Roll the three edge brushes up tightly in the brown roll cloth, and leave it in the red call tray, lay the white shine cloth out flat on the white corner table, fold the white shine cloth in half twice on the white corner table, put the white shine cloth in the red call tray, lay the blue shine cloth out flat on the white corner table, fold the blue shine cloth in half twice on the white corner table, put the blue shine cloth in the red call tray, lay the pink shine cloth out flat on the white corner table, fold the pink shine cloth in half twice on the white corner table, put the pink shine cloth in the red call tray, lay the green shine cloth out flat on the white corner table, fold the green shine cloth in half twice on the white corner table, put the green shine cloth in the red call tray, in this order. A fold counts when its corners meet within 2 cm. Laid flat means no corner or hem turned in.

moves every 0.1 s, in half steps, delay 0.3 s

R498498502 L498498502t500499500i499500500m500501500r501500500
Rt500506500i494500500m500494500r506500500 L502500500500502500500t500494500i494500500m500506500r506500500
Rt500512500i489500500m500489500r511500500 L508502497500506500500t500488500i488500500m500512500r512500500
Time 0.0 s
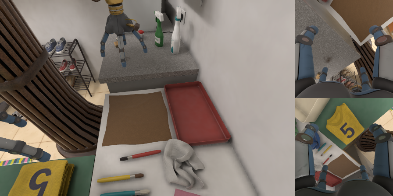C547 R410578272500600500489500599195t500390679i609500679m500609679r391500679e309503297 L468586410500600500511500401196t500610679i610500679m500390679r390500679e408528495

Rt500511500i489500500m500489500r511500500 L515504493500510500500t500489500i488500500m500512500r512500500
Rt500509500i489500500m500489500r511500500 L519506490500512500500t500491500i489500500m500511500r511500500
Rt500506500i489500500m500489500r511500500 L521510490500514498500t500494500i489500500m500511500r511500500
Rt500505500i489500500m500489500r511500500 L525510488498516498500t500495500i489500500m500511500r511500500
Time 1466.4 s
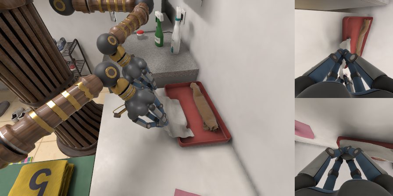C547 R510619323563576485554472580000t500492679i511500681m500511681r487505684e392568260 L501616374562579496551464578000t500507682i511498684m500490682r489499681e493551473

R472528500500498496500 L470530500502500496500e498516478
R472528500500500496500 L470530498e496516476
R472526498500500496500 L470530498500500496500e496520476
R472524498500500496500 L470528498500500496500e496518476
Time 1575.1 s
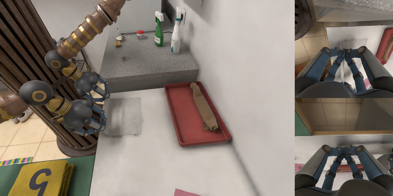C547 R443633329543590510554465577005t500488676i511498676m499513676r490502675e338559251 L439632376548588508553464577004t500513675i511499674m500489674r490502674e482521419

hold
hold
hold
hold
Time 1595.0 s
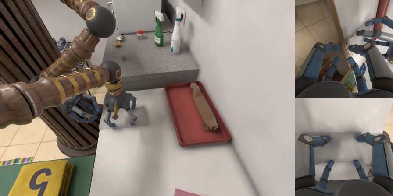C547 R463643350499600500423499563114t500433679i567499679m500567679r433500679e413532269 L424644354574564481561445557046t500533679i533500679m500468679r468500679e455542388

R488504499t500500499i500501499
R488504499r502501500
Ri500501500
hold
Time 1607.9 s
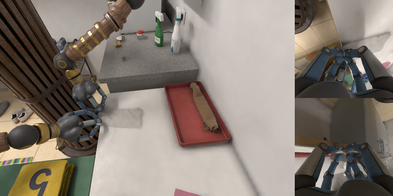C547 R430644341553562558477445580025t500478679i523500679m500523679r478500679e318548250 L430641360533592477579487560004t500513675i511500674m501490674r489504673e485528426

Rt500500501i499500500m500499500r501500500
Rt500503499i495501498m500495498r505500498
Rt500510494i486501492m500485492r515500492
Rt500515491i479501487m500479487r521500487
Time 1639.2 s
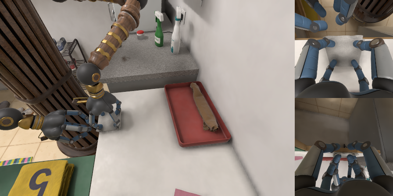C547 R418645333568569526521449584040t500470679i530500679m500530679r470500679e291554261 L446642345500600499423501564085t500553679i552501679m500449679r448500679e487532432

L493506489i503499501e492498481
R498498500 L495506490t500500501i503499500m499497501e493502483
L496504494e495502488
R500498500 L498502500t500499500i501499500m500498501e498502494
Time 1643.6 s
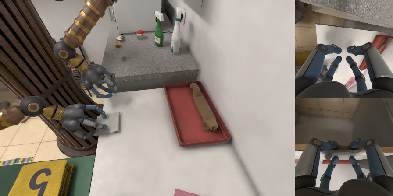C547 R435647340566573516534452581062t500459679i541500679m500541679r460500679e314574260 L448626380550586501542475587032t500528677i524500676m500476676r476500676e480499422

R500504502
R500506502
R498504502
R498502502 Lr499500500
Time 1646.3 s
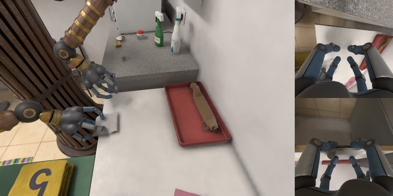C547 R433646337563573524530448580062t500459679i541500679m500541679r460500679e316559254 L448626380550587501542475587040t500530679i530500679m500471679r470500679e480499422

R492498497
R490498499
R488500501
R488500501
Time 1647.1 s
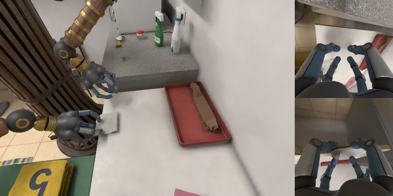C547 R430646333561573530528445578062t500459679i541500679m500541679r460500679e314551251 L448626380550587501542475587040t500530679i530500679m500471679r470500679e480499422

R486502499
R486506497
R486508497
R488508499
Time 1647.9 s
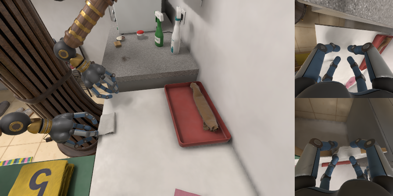C547 R424648332561573530528445578062t500459679i541500679m500541679r460500679e308550253 L448626380550587501542475587040t500530679i530500679m500471679r470500679e480499422

R484508499
R484504499
R484502499
R484498501
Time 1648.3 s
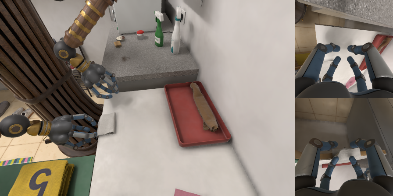C547 R422651331561573530528445578062t500459679i541500679m500541679r460500679e306550254 L448626380550587501542475587040t500530679i530500679m500471679r470500679e480499422

R486494503
R489490507
R491488507
R493490507
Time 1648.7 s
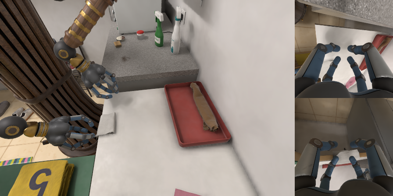C547 R419651330561573530528445578062t500459679i541500679m500541679r460500679e303549255 L448626380550587501542475587040t500530679i530500679m500471679r470500679e480499422

hold
hold
hold
hold
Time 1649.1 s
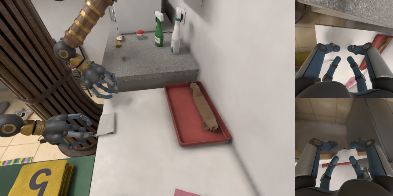C547 R417649331561573530528445578062t500459679i541500679m500541679r460500679e301548255 L448626380550587501542475587040t500530679i530500679m500471679r470500679e480499422

L497500488499504510500
L496502474500506520500
L500502470500506526500
L500500470498506526500
L498500470498504526500e515496539
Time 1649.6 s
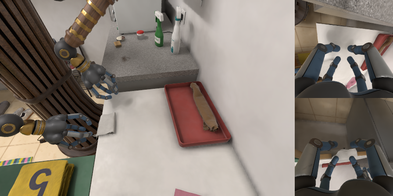C547 R417649331561573530528445578062t500459679i541500679m500541679r460500679e301548255 L447627377544590500545478586040t500530679i530500679m500471679r470500679e482499426

L498500472498504526500e513500535
L498500470498506524500e513508531
L498502470498506524500e512514527
L498502470498506526500
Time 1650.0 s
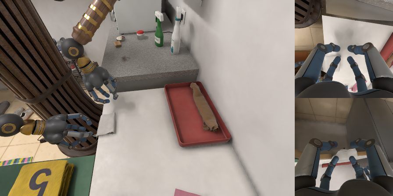C547 R417649331561573530528445578062t500459679i541500679m500541679r460500679e301548255 L447628370525597499552488585040t500530679i530500679m500471679r470500679e485498434

L498502470498506526500
L497504468498504524500
L493506464498504522500
L491508465498504520500e506538500
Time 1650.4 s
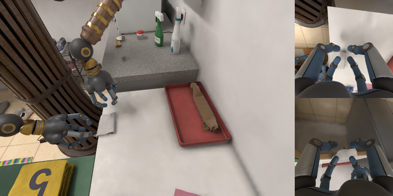C547 R417649331561573530528445578062t500459679i541500679m500541679r460500679e301548255 L446628363506600497557499582040t500530679i530500679m500471679r470500679e488502440

L491508465498504520500e504536496
L491508465498506520500
L493510466498506520500
L493510466498504520500
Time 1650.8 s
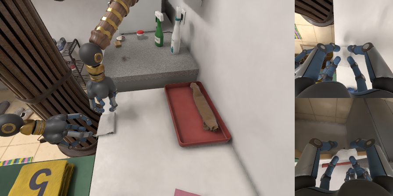C547 R417649331561573530528445578062t500459679i541500679m500541679r460500679e301548255 L444630354490599496559509580040t500530679i530500679m500471679r470500679e489510440

L491510465500504520500
R500498502 L491508465500504520500
R500496500 L491508467497504518500e495546484
R500494500500498500500 L494514478
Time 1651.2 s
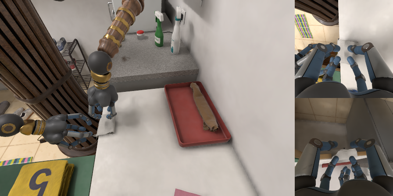C547 R417649331561573530528445578062t500459679i541500679m500541679r460500679e301548255 L442632346474597497560519578040t500530679i530500679m500471679r470500679e489522439

R500492502 L497520492498500502500
R500490504 L496522498
R502490504 L496520498
R502494502 L498514500
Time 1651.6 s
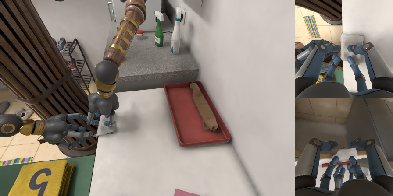C547 R417648331560573531527445579062t500459679i541500679m500541679r460500679e302546254 L440636341466594497559524577040t500530679i530500679m500471679r470500679e489529436

R502496502 L500512502
R506496502 L500510502500500500500
R510498503 L498508502
R514500503
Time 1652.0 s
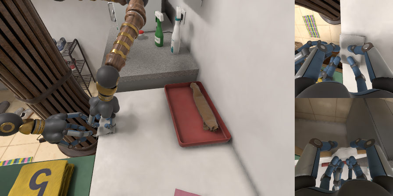C547 R418647331560573531527445579062t500459679i541500679m500541679r460500679e303546254 L440640340466594496559524577040t500530679i530500679m500471679r470500679e488532436

R516498505
R514498505
R510498503
R506500504
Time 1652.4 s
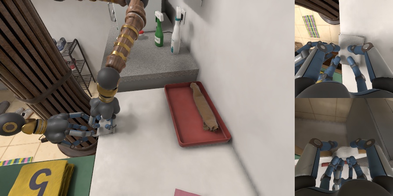C547 R421647332560573531527445579062t500459679i541500679m500541679r460500679e306547253 L440641340466594497559524577040t500530678i530500679m500471679r471500679e488533435

R504502504
R504506502
R502508502
R500508502 Lr499500501
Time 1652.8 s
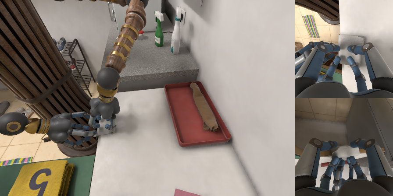C547 R423647332560573531527444579062t500459679i541500679m500541679r460500679e308548252 L440641340466594497559524577040t500530678i530500679m500471679r471500679e488533435

R500508502
R500510502 Lt500501501
R498510502
R498510502
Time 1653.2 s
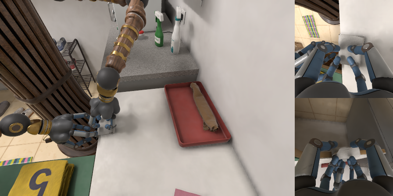C547 R424649332560573531527445579062t500459679i541500679m500541679r460500679e309550253 L440641340466594497559524577040t500530679i530500679m500471679r471500679e488533435

R500508502
L502502504r498500500
L506502504
Rr499499500 L508502503r498500500
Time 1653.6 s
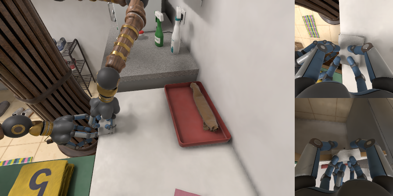C547 R424652332560573531527444579062t500459679i541500679m500541679r460500679e309552253 L440641340466594497559524577040t500529679i530500679m500471679r471500679e488533435

L508500503
L508500503
L510500503e500498500
Rr498500501 L510500503t500503502
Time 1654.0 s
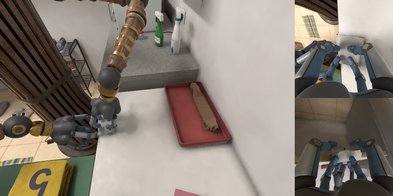C547 R424652332560573531527445579062t500459679i541500679m500541679r460500679e309552253 L442641340466594497559524577038t500528678i530500679m500471679r470499679e488533436

L508500503r499501501
L508500503t500504501r499502501
L510500505
L510500505r498503501
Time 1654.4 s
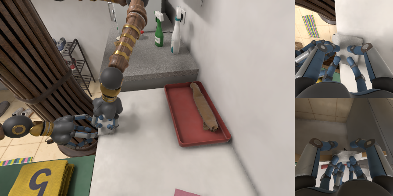C547 R424652332560573531527445579062t500459679i541500679m500541679r460500679e309552253 L443641340466594497559524577038t500528679i530500679m500471679r470498678e488533436

L510500505
L512500505r496504502
L512500505t500504502r496505502
Rr497499501 Lr495506502
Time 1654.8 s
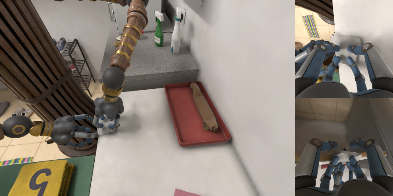C547 R424652332561573531527445579062t500459679i541500679m500541679r460500679e309552253 L445641340466594497560525576039t500529679i530500679m500471679r472498678e488533437

Lr494507502
Lr493507502
Rr496499501 Lr493508502
Lr492508502
Lr492508502
Rr496498502 Lt500505502r492509502
R496502502r495498502 Lt500505501
R492502503 L508502505r492509502
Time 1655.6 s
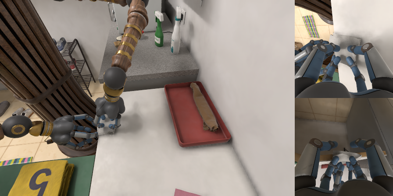C547 R424652332561573531527444579062t500459679i541500679m500541679r460501678e308552253 L446641340465594497560525576039t500529679i530500679m500471679r472498678e488533437

R490502501
R488502501 Lr492508503
R486502501r501500500 L500502504r494504502
R484502499r503501499 Lr494502503
R484502499 Lt500502502r495501502
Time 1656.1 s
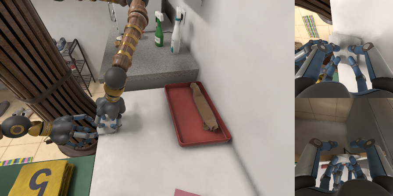C547 R422652332561573531527445579062t500459679i541500679m500541679r456499680e307551254 L447641341466594496560525576041t500531679i530500679m500471679r469504679e489533438

R484500501 Lr495500502
R486500501 Lt500501501r495499502
R488502501 Lt500501501r496498502
R490502501 Lr496498502
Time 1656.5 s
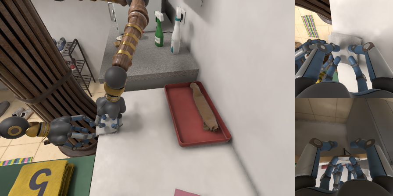C547 R419653331560573531527445579062t500459679i541500679m500541679r458500679e303550255 L447640341466594496559524577042t500532679i530500679m500471679r469505679e489533437

R492500503 Lt500501501r496498502
Lr496498502
Lr497498502
Lt500501500r497498502
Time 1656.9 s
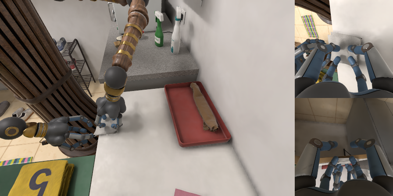C547 R417653331560573531527445579062t500459679i541500679m500541679r459500679e301550255 L447640341466594497559524577041t500531680i530500679m500471679r469503679e489533437

Lr497498502
Rt500499500i501500500m500501500r499500500 Lr497498501
L496502500500494500500r497498501
L496502500500490500500r497498501
L498502500500488502500
L498502498500488502500e500500502
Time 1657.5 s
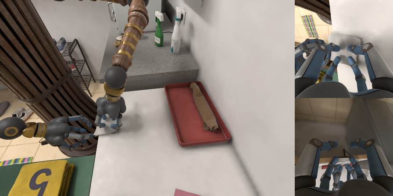C547 R416653331560573531527445579063t500459679i541500679m500541679r458500679e301550255 L447641341466594496559524577040t500530679i530500679m500471679r470500679e489533437

L498502498498488500500
L498500498498488500500
L498500500
L498500502
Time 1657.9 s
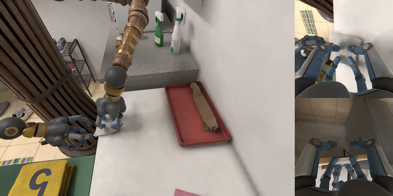C547 R416653331560573531527445579064t500458679i542500679m500542679r458500679e301550255 L447641340467594494552524582040t500530679i530500679m500471679r470499679e489532438

L498490504r497500501
L500478506t500503501m500499500r496500501
L501472508t500501500r499501500
Rt500498500i503500500m500502500r498500500 L501472508r502501499e502480504
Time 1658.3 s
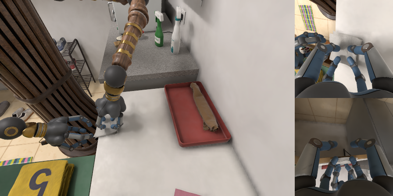C547 R416653331560573531527445579064t500458679i542500679m500542679r458500679e301550255 L447640339467594492548524584040t500530679i530500679m500471679r469499679e489531439

Rt500496500i504500500m500504500r496500500 L501472508t500499500e502478504
R500498502 L501472510502500498500t500499500e500484504
R504496506 L500478522501498492500e502474506
R505496508498502500500 L497486536501498484500e503454508
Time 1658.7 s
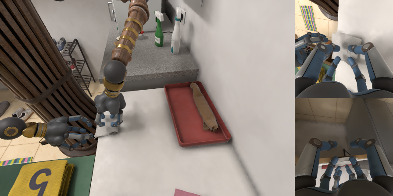C547 R416653331560573531527445579066t500457679i543500679m500543679r457500679e301550255 L447635340467594491548525584042t500531679i530500679m500470679r468500680e490527441

R507496507496502498500 L496494544502498478500e498448502
R507492509496502498500 L497490542502498476500e496442496
R509492511498504498500 L495492543502500478500e493452493
R511490511498504498500 L497488542502500478500e494448494
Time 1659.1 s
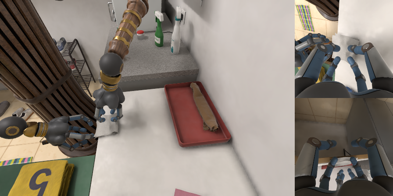C547 R417652332561574530528445579072t500454679i545500679m500546679r454500679e301552256 L448631346475597492549520585041t500531679i530500679m500470679r469500679e490517443

R513494513496504498500 L498494544504498478500e491454489
R513492511496504498500 L497492542504498478500e491458489
R513490513496504498500 L495492543502498478500e489462485
R513490513496504498500 L495492543502498478500e489464485
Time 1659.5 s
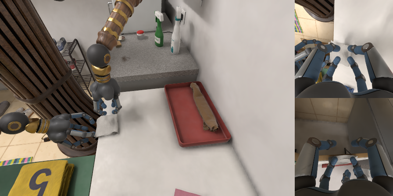C547 R420651334562574527529447579072t500454679i545500679m500546679r454500679e301557258 L448630355493600493551509586041t500531679i530500679m500470679r469500679e489506442

R513490513496504498500 L497496538504500478500e486472475
R513490513496506498500 L495500535504500478500e488484471
R513492513 L496498530504498478500e496506480
R511492513496504498500 L496500530502498478500e501524486
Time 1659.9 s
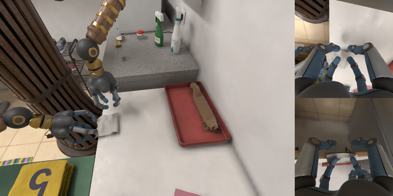C547 R423649336564573523531448580072t500454679i545500679m500546679r454500679e302563259 L448628364510599495550499587041t500531679i530500679m500470679r469500679e486498439

R511492513496504498500 L494502531502498478500e496520476
R511494511496504498500e518516499 L495500533502498478500
R509494509e525504492 L494498531502498476500
R507494509498502500500e523504492 L494500531504498476500
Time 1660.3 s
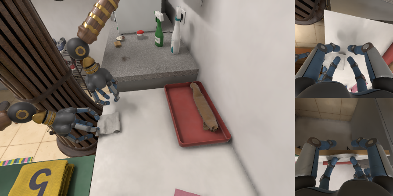C547 R426648338565573519533450580072t500454679i545500679m500546679r454500679e303569262 L448628371526596497548489587041t500531679i530500679m500470679r469500679e486500435

R505494508e516506497 L494500531504498478500
R502496506498502498500e510506499 L496500528502498480500
Re506502500 L498500520501498486500
hold
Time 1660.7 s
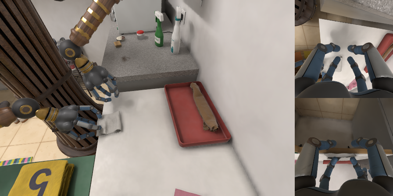C547 R428647340566573516534451581072t500454679i545500679m500546679r454500679e307570261 L448628377542591499544480587041t500531679i530500679m500470679r469500679e482501426

hold
R500500502
hold
hold
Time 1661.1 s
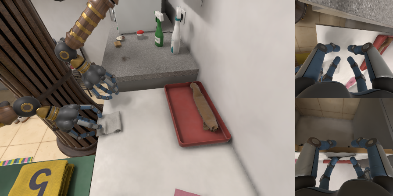C547 R428646340567573515534452581072t500454679i545500679m500546679r454500679e307571261 L448628380550587500542476588041t500531679i530500679m500470679r469500679e481502423

R498498502
R496498502
R494500500
R490500499
R486502499
R486502501
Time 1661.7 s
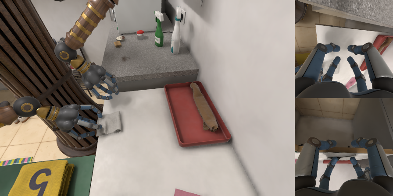C547 R428647340567573515534452581072t500454679i545500679m500546679r454500679e307570261 L448628380550587501542475587041t500531679i530500679m500470679r469500679e481502423

R486500501
R486500499e484492503
R484500497e479494508
R482500497e460508523
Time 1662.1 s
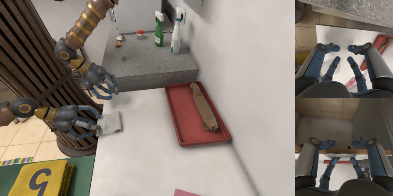C547 R426647339567573515534452581072t500454679i545500679m500546679r454500679e304569262 L448628380550587501542475587041t500531679i530500679m500470679r469500679e481502423

R482498499e432532552
R486496499e436532553
R490494499e468512527
R494496500500500502500e492500505
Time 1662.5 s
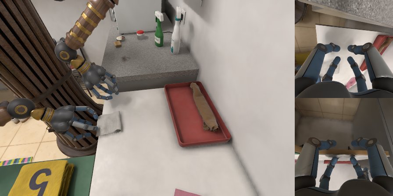C547 R422647338566573515534452581072t500454679i545500679m500546679r454500679e293572268 L448628380550587501542476587041t500531679i530500679m500470679r469500679e481502423

Re500498498
hold
hold
hold
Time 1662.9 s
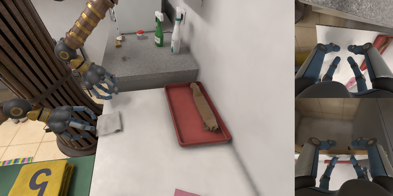C547 R420647338566574515535452581072t500454679i545500679m500546679r454500679e289573272 L448628380550587501542476587041t500531679i530500679m500470679r469500679e481502423

hold
R500496504t500501500i499500500m500499500r501500500
R502492504500498498500e509494491
R504488506e517488483
R504488506e522484476
